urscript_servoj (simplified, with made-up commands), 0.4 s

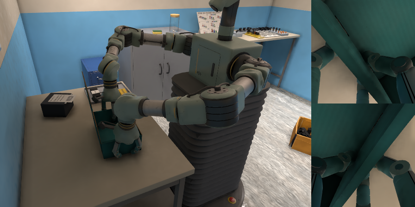R joints 99 28 -110 95 -104 78 -45, 530 -103 28, 4 14 -99, -5 -99 -14, 4, tips 0 -17 146, 6 4 145, -6 4 146. L joints 96 33 -108 89 -95 74 -63, 544 127 23, -1 -27 -96, -5 -96 27, 29, tips 0 6 146, 26 -16 150, -26 -16 150. Torso joints 272. Base. Camera 726 756 602, -38 -78 -50, -91 42 3
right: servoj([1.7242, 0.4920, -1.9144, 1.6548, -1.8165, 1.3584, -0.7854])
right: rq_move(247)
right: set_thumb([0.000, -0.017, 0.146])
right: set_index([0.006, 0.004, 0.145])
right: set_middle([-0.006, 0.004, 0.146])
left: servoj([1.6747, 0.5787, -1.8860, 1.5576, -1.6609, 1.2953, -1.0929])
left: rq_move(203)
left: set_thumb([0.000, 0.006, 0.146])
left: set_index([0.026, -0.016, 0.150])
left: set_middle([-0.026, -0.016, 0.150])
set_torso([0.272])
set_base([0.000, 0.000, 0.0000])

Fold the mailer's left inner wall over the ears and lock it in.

right: rq_move(196)
right: set_thumb([0.000, -0.026, 0.147])
right: set_index([0.021, 0.012, 0.147])
right: set_middle([-0.021, 0.012, 0.146])
left: servoj([1.6694, 0.5803, -1.8848, 1.5537, -1.6557, 1.2944, -1.0992])
left: rq_move(208)
left: set_thumb([0.000, -0.009, 0.136])
left: set_index([0.025, -0.009, 0.150])
left: set_middle([-0.026, -0.010, 0.149])
set_base([0.000, 0.000, 0.0002])
